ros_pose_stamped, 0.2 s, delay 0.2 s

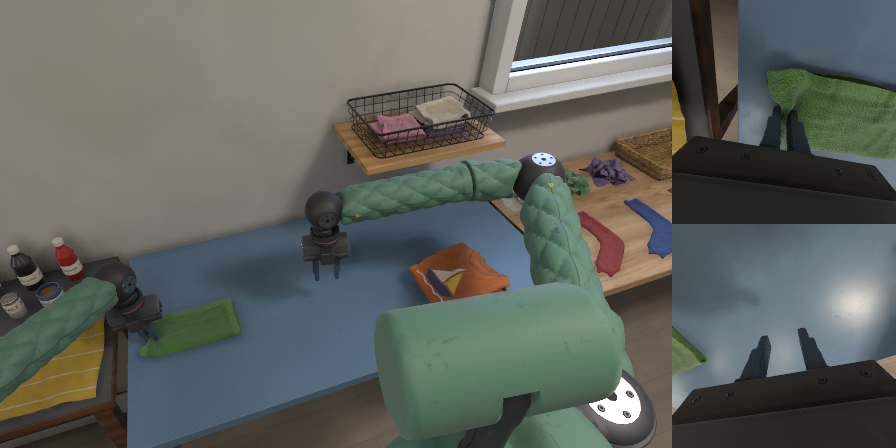R 662 -55 897, -1 0 -100, -28 -96 0, 39. L 732 397 796, -1 -10 -99, -9 -99 10, 9. Base. Camera -73 221 1714, 71 -29 -64, -39 -92 -1
right_pose: {position: {x: 0.6622, y: -0.0555, z: 0.8974}, orientation: {x: 0.990, y: -0.141, z: -0.002, w: 0.002}}
right_gripper: {position: 0.0391}
left_pose: {position: {x: 0.7323, y: 0.3971, z: 0.7965}, orientation: {x: 0.998, y: -0.045, z: -0.004, w: 0.052}}
left_gripper: {position: 0.0092}
base: {forward: 0.0000, left: 0.0000, turn_left: 0.000}

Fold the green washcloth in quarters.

right_pose: {position: {x: 0.6624, y: -0.0553, z: 0.8974}, orientation: {x: 0.990, y: -0.141, z: -0.002, w: 0.002}}
left_pose: {position: {x: 0.7317, y: 0.3950, z: 0.7933}, orientation: {x: 0.998, y: -0.045, z: -0.004, w: 0.053}}
left_gripper: {position: 0.0042}
